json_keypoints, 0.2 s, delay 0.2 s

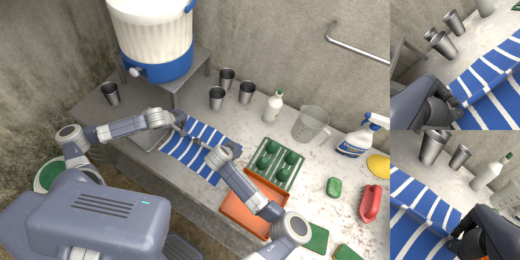R 532 11 53, 0 0 -100, 100 -4 0, 0, tips 15 36 125, 17 50 125, 6 44 68, -10 40 61, -21 40 55. L 535 243 54, 0 0 -100, -100 3 0, 0, tips 16 -38 126, 18 -51 126, 6 -44 70, -10 -40 62, -21 -39 57. Base. Camera 81 -129 1009, 44 28 -85, 56 -83 1
{"right": {"points": [531.6, 10.4, 172.9, 522.2, 11.0, 52.8, 542.1, 10.3, 52.9], "thumb": [15.1, 35.9, 124.9], "index": [16.8, 49.7, 125.1], "middle": [6.2, 44.0, 68.4], "ring": [-9.6, 40.0, 61.0], "little": [-20.7, 39.8, 55.3]}, "left": {"points": [534.7, 242.6, 173.8, 524.9, 243.2, 53.8, 544.9, 242.6, 53.8], "thumb": [15.9, -37.7, 125.9], "index": [18.4, -51.0, 125.6], "middle": [6.1, -43.6, 70.3], "ring": [-9.8, -40.0, 62.4], "little": [-21.1, -39.3, 56.6]}, "base": [0.0, 0.0, 0.000]}

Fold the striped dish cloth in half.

{"right": {"points": [583.4, 8.9, 250.7, 573.8, 9.4, 130.7, 593.8, 8.7, 130.8], "thumb": [16.1, 50.8, 120.1], "index": [20.0, 34.0, 118.9], "middle": [6.2, 44.0, 63.5], "ring": [-9.6, 40.8, 57.3], "little": [-21.1, 40.7, 51.9]}, "left": {"points": [587.5, 241.3, 251.4, 577.5, 241.9, 131.4, 597.5, 241.3, 131.4], "thumb": [16.9, -57.4, 119.4], "index": [19.2, -35.7, 119.2], "middle": [6.1, -43.7, 66.2], "ring": [-9.8, -39.9, 58.3], "little": [-20.8, -39.4, 53.6]}, "base": [-0.2, -0.1, 0.000]}
